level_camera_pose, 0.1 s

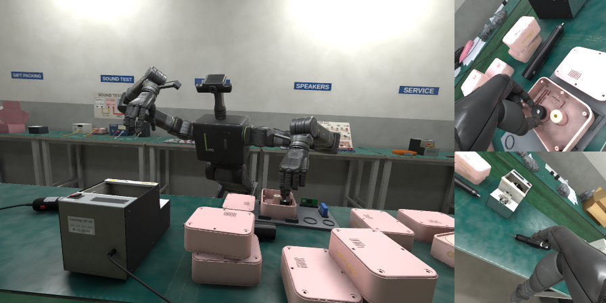R -296 69 794, 0 100 0, -16 0 -99, 96, tips 15 -12 123, 21 106 124, 4 106 125, -13 107 122, -28 104 102. L 187 229 617, 1 100 0, 49 0 87, 7, tips 15 -31 124, 16 -62 125, 6 -43 74, -10 -40 66, -21 -39 59. Base. Camera 303, 1 17 98, 100 -5 0
R426517448500600500484500401096t500500500i500500500m500500500r500500500l500500500 L547557404501600500549500587007t500500500i500500500m500500500r500500500l500500500 B500500500

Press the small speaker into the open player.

L547557404501600500549500587003t500497500i500503501r499500500l501499500
